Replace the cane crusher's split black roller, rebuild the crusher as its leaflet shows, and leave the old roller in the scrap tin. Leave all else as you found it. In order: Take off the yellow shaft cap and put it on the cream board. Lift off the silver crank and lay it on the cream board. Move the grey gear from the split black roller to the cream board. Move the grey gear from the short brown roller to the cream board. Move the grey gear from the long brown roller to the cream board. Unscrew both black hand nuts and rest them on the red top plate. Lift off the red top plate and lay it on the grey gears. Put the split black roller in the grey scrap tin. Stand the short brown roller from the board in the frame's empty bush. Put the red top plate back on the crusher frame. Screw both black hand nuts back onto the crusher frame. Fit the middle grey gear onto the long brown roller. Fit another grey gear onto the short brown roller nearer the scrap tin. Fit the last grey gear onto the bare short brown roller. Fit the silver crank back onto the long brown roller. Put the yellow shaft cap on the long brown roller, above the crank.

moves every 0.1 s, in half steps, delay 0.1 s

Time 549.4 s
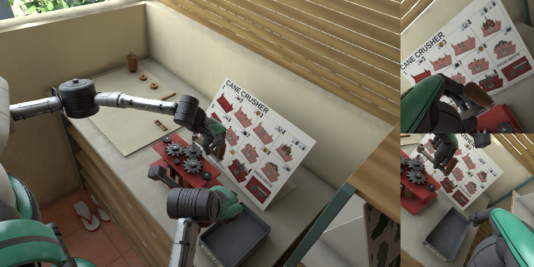C543 R520645336500600500565500576096t515488623i523606624m506606625r490540566l479539560e487622239 L523657406501600499427500432010t515467624i524441625m506441625r490458556l478459551e425627417

L442500570497500499500
L433504583e431514571
L431502587e428510566
L432508584e426512558
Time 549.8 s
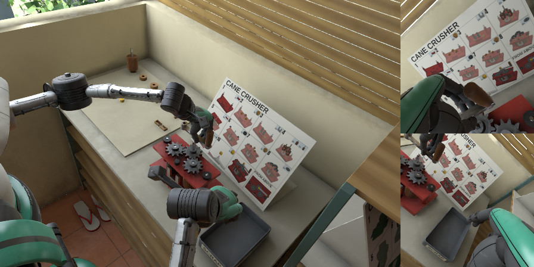C543 R520645336500600500565500576096t515488623i523606624m506606625r490540566l479539560e487622239 L513656419502600499427500431010t514467624i523441625m506441625r490458556l478459551e415629429

L432518581e424516550
L433530579e423520543
L435542578e422522537
L437548577
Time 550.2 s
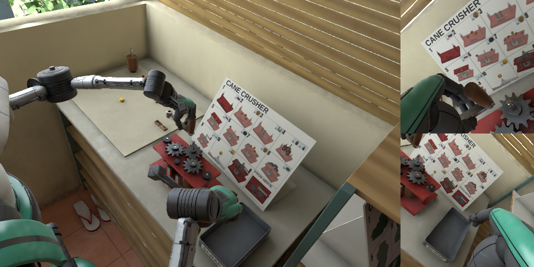C543 R519645336500600500565500576096t515488623i523606624m506606625r490540566l479539560e487622239 L498661437502600499427501431010t514467624i523441625m506441625r490458556l478459551e395634441

L440546578
L439548576
L439548576
L439548576
